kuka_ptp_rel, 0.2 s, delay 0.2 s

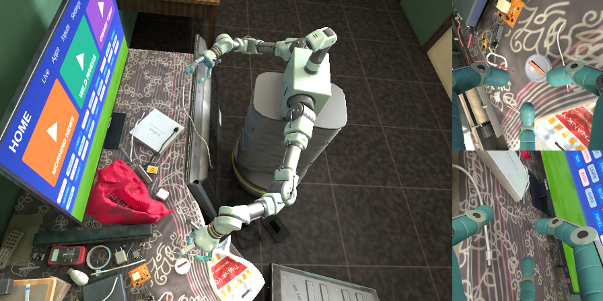R joints 52 32 -41 115 -135 58 -130, 574 -13 133, 55 80 -26, 79 -38 49, 64, tips 0 -51 147, 16 10 147, -44 25 147. L joints 33 79 5 60 84 -92 92, 417 840 116, 49 41 -77, 25 -91 -32, 46, tips 0 31 133, 27 -15 133, -27 -16 133. Torso joints 162. Camera 373 997 1180, -2 -50 -87, -98 -14 11

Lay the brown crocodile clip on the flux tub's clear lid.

R: PTP_REL {A1 -0.07, A2 0.03, A3 0.01, A4 0.08, A5 -0.01, A6 -0.03, A7 0.01}
R: GRIP(63.9)
L: PTP_REL {A1 -2.89, A2 -0.11, A3 4.98, A4 2.98, A5 1.14, A6 -4.15, A7 2.88}
L: GRIP(45.5)
